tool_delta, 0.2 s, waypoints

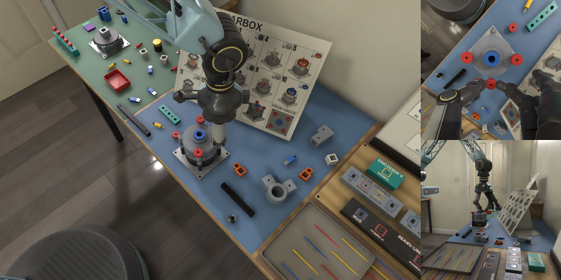R 11 612 399, 0 100 -1, 4 1 100, 18, tips 0 -22 176, 30 95 176, 0 19 177, -30 108 170. Camera 746, -2 86 52, 100 2 0

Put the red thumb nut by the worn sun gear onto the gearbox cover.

R500500505500500500485t500509497i500500500m500486495r500501499
